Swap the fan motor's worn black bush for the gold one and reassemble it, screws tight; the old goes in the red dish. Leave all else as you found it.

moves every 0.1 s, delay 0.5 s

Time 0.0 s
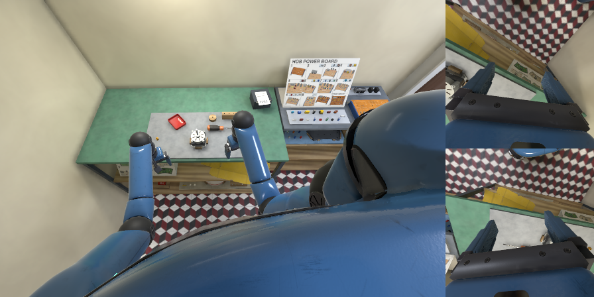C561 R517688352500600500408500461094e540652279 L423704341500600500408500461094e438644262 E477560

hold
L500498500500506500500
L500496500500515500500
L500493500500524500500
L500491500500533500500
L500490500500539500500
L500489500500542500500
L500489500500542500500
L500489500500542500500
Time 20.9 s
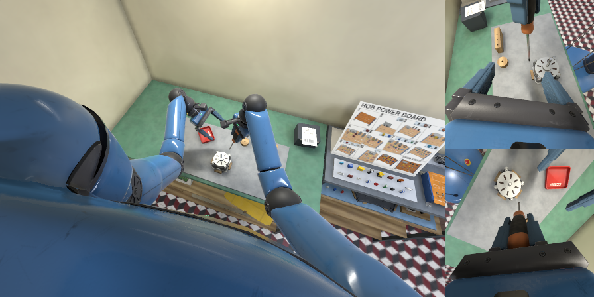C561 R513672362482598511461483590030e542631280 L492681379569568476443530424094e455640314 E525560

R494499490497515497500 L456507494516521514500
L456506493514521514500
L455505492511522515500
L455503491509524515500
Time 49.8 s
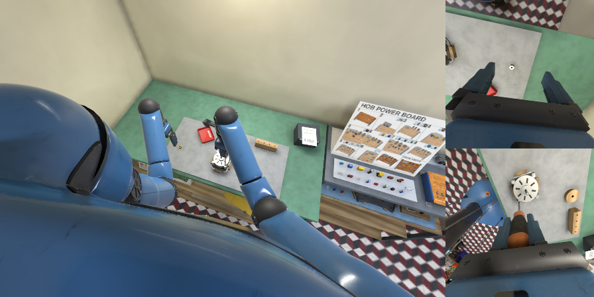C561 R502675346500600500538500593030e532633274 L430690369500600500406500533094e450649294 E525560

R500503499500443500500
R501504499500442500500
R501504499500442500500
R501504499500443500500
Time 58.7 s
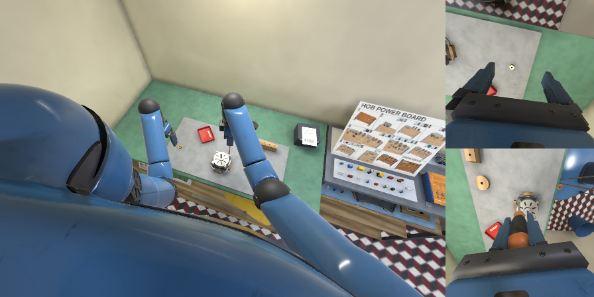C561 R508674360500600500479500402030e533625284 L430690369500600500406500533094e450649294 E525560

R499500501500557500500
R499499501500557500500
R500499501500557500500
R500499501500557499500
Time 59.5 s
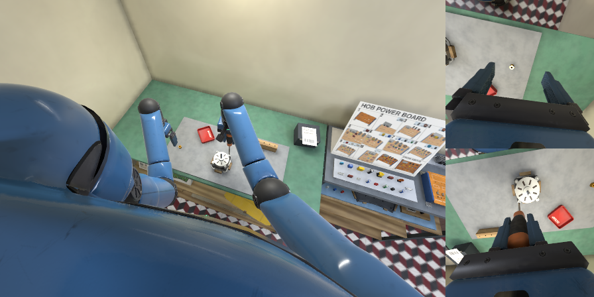C561 R507674360500600500407500538030e532624285 L430690369500600500406500533094e450649294 E525560

R501500500500553500500
R501504500501533500500
R500508500501511500500
R500506499
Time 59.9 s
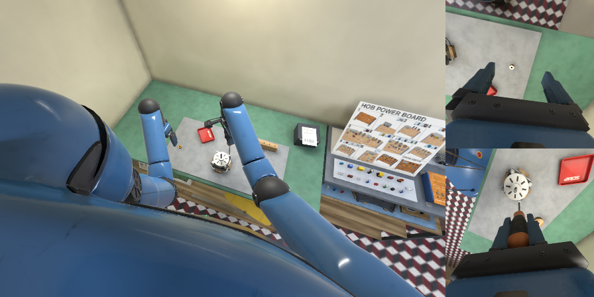C561 R507674360500600500460500592030e532624285 L430690369500600500406500533094e450649294 E525560

hold
hold
R500503500
R500503500499496500500
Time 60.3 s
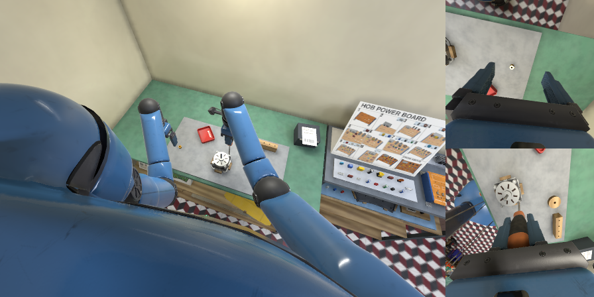C561 R508675361500600500540500592030e533624285 L430690369500600500406500533094e450649294 E525560

R499503500499476500500
R499503499500454500500
R499503499500444500500
R499503499500442500500
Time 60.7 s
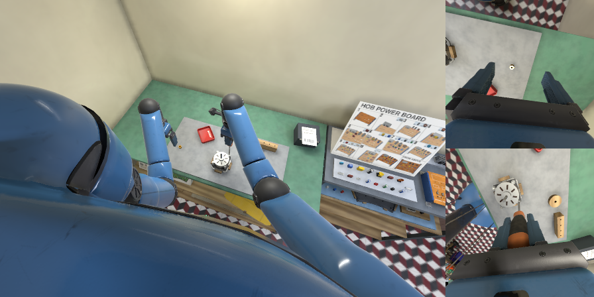C561 R508676361500600501541499591030e533624285 L430690369500600500406500533094e450649294 E525560

R500503499500442500500
R500503498500442500500
R501503499500442500500
R501503499500442500500
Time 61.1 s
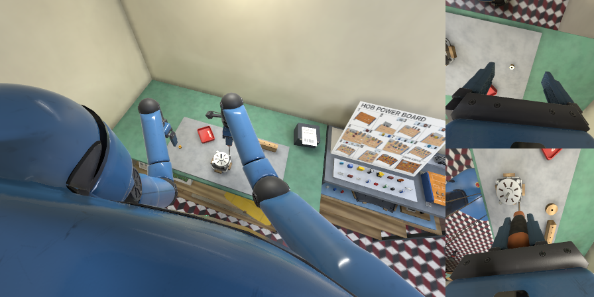C561 R507676361500600500507500600030e532624286 L430690369500600500406500533094e450649294 E525560

R501503499500442500500
R501503499500442500500
R501503499500442500500
R501503499500442500500
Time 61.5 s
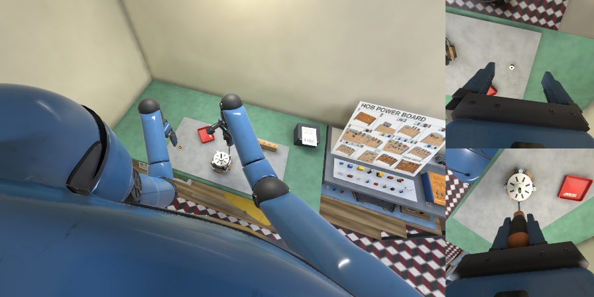C561 R507676361500600500428500570030e532624285 L430690369500600500406500533094e450649294 E525560

R501503500500442500500
R502503500500442500500
R502503500500442500500
R501503500500442500500
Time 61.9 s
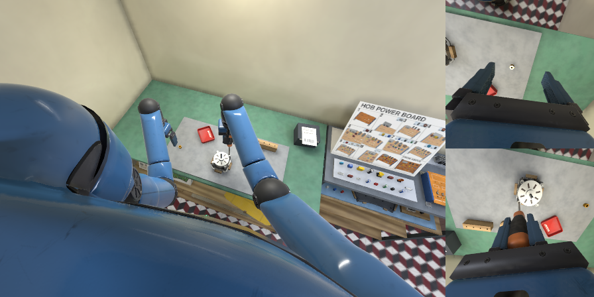C561 R507676360500600500401500490030e533625285 L430690369500600500406500533094e450649294 E525560

R501503501500441500500
R501503501500441501500
R501503501500442501500
R500503501500442500500
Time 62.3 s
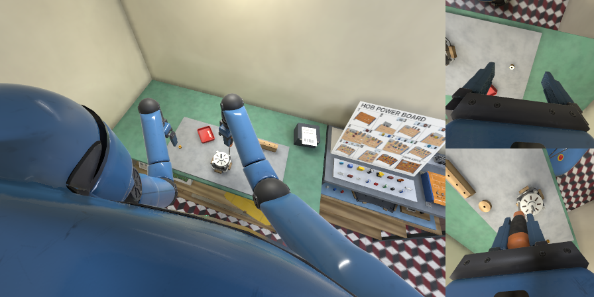C561 R508676360500600500444500417030e533625285 L430690369500600500406500533094e450649294 E525560

R500503501500442500500
R500503501500446501500
R500499500500466501500
R500495500500492500500
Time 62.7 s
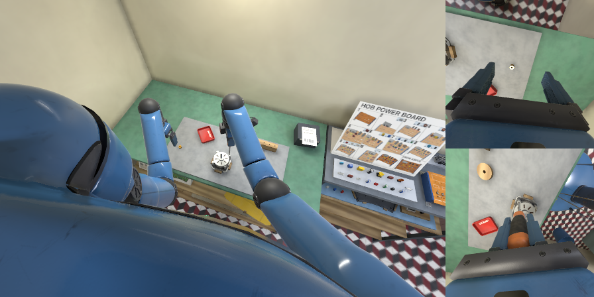C561 R508676360500600499528499404030e533625285 L430690369500600500406500533094e450649294 E525560

R500494499500522500500
R500496499500545500500
R500499498500554500500
R499499498500557500500
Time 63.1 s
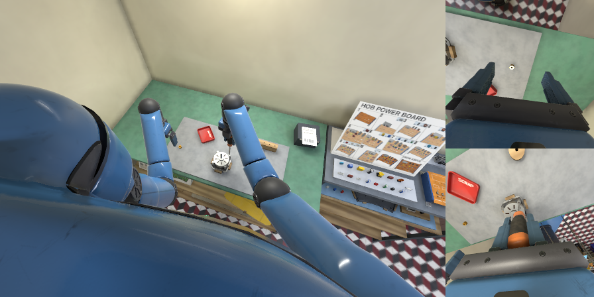C561 R508676361500600500591500457030e533624285 L430690369500600500406500533094e450649294 E525560

R499499498500557500500
R499500499500557500500
R499500499500557500500
R499500499500557500500
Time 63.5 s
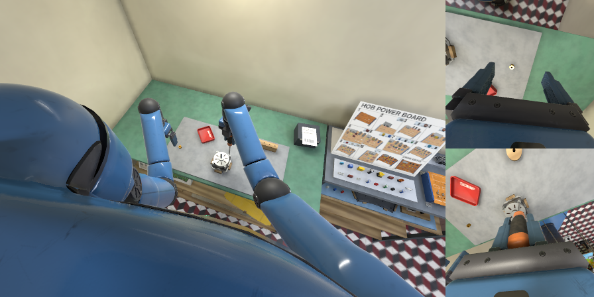C561 R508675360500600500577500436030e533625285 L430690369500600500406500533094e450649294 E525560

R499499499500557499500
R499499500500557499500
R499499500500556500500
R499500501501556500500
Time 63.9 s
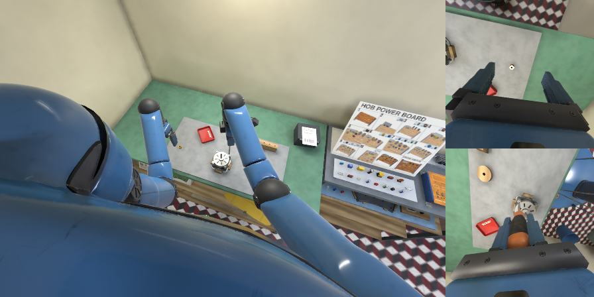C561 R508674360500600500500500400030e533625284 L430690369500600500406500533094e450649294 E525560

R499500501501557500500
R499499501500557500500
R499499501500557500500
R500499501501557500500
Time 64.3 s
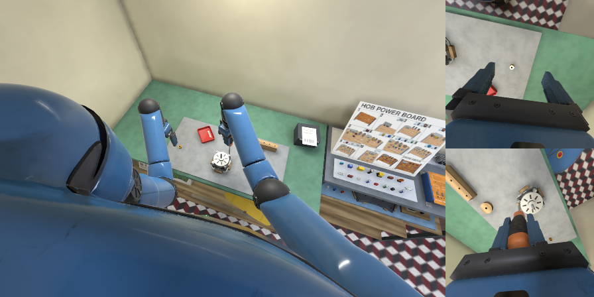C561 R508674360500600500423500436030e533625284 L430690369500600500406500533094e450649294 E525560

R500500501501557500500
R501500501500557500500
R501499501500557500500
R501499501501557500500
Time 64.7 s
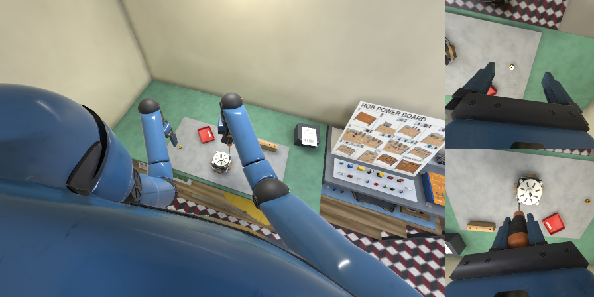C561 R507674360500600500401500517030e532624285 L430690369500600500406500533094e450649294 E525560

R501499500501557500500
R501500500500553500500
R501504500500533500500
R500508500
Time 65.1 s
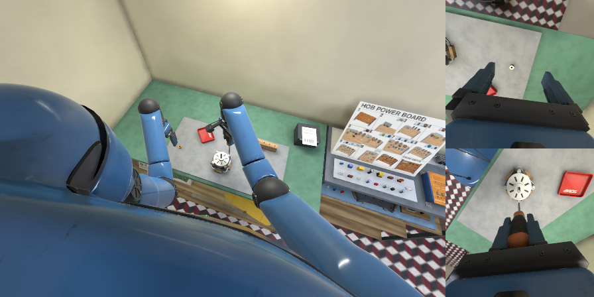C561 R507675360500600500450500587030e532624285 L430690369500600500406500533094e450649294 E525560

R500506499
R500503499500500500500
hold
hold
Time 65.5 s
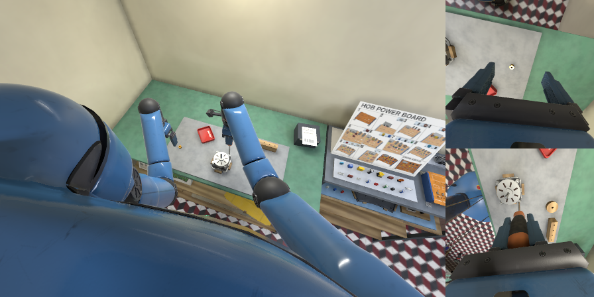C561 R508675361500600500532500595030e532624285 L430690369500600500406500533094e450649294 E525560

R500503500500475500500
R499503499500451500500
R499503499500444500500
R499503499500442500500
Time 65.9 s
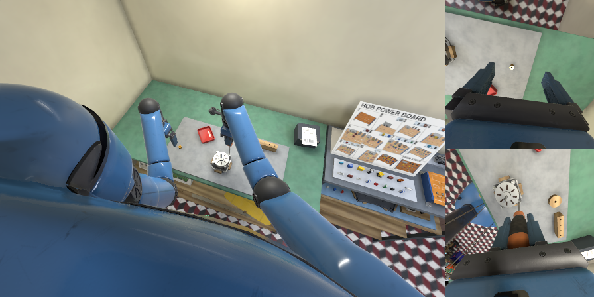C561 R508676361500600500541499591030e532624286 L430690369500600500406500533094e450649294 E525560

R500503499499441500500
R500503499499442500500
R500503498500442500500
R501503498500442500500
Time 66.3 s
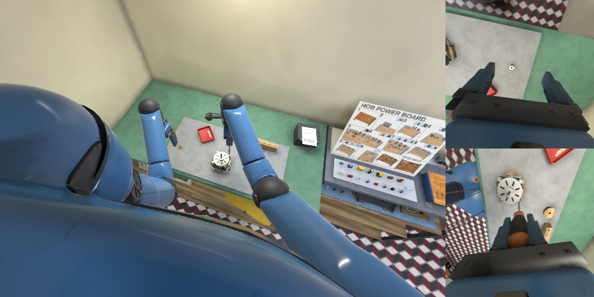C561 R507676361500600500496500600030e532624286 L430690369500600500406500533094e450649294 E525560

R501503499500442500500
R501503499500442500500
R501503499500442500500
R501503499500442500500
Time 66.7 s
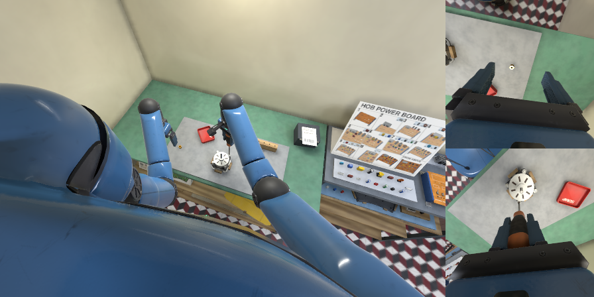C561 R507676361500600500421500561030e532624286 L430690369500600500406500533094e450649294 E525560

R502503499500442500500
R502503500500442500500
R502503500500442500500
R501503500500442500500
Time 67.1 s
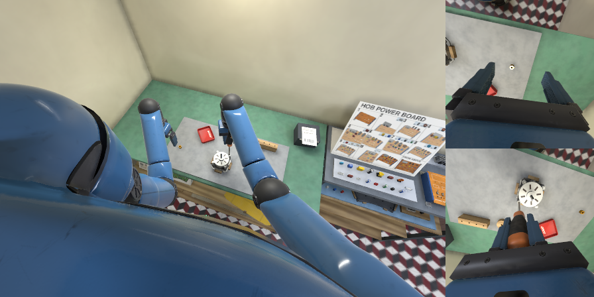C560 R507676360500600500402500478030e532625285 L430690369500600500406500533094e450649294 E525560

R501503501500442500500
R501503501500442500500
R501503501500443501500
R501503501500442501500
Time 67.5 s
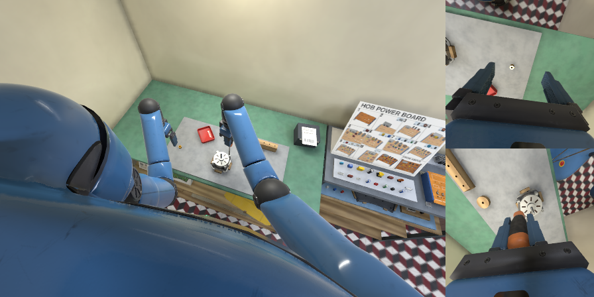C561 R508676360500600500454500411030e533625285 L430690369500600500406500533094e450649294 E525560

R500503501500442500500
R500503501500446500500
R500499500500466500500
R500495500500491500500
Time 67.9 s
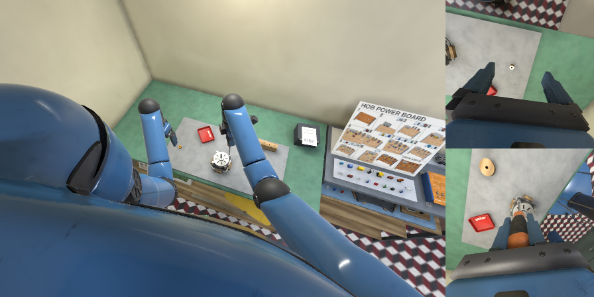C561 R508676360500600500538500407030e533625285 L430690369500600500406500533094e450649294 E525560

R500494499500521500500
R500496499500545500500
R500499498500555500500
R499499498500557500500
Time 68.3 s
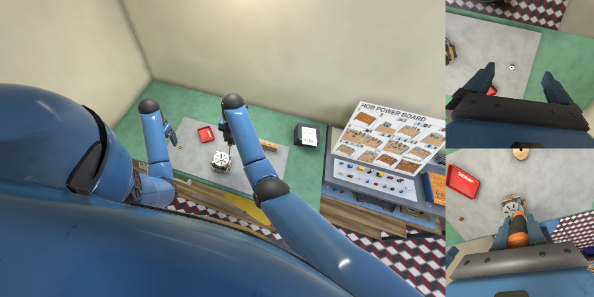C561 R508676361500600500593500462030e533624285 L430690369500600500406500533094e450649294 E525560

R499499498500557500500
R499500499500557500500
R499500499500557500500
R499500499500557500500
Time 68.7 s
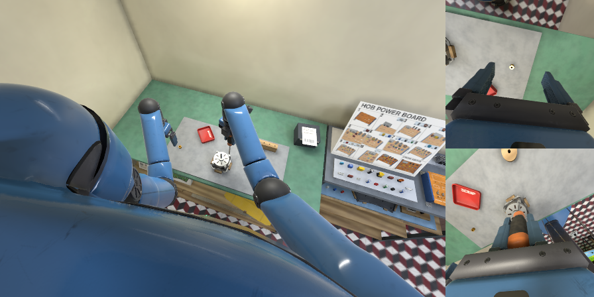C561 R508674360500600500569500428030e533625285 L430690369500600500406500533094e450649294 E525560

R499499500500557499500
R499499500500557499500
R498499500501557500500
R498500500501557500500
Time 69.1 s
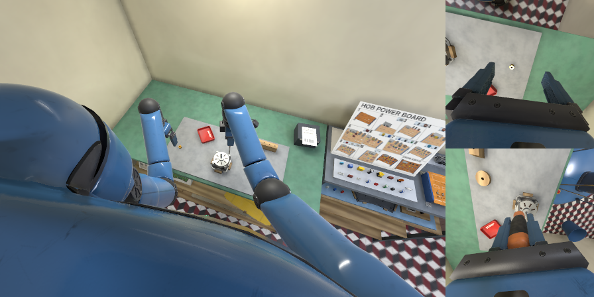C561 R508674360500600500489500401030e533625284 L430690369500600500406500533094e450649294 E525560

R499500501500556500500
R500499501500557500500
R500499501500557500500
R500499501501557500500
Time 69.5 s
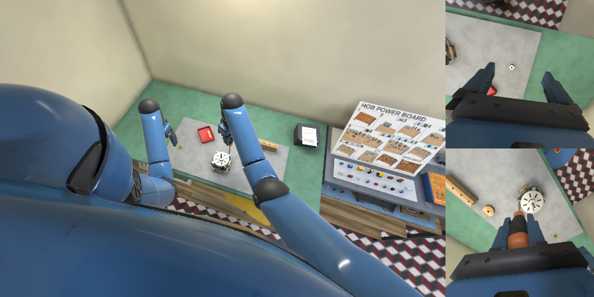C561 R507674360500600500417500444030e533625285 L430690369500600500406500533094e450649294 E525560

R500499501501557500500
R500500501500557500500
R501500501500557500500
R501499501501557500500
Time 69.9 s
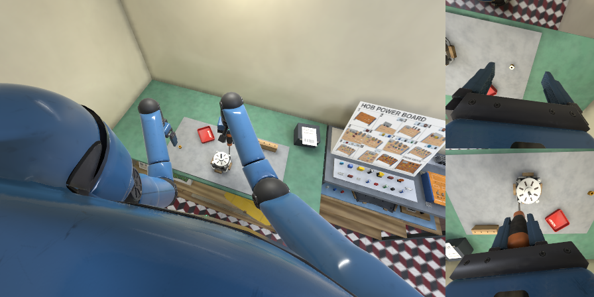C561 R507674360500600500404500528030e532624285 L430690369500600500406500533094e450649294 E525560

R501499501501556500500
R501500500500552500500
R501504500500533500500
R501508500500512500500
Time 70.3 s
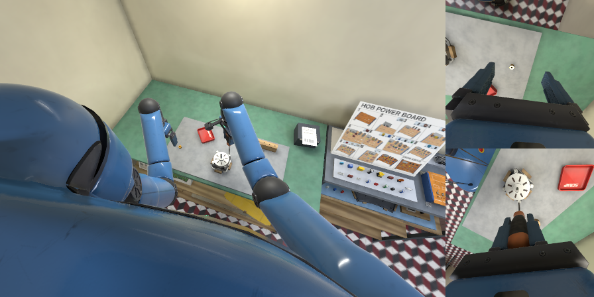C561 R507674361500600500460500592030e532624285 L430690369500600500406500533094e450649294 E525560

R500506499
hold
hold
hold
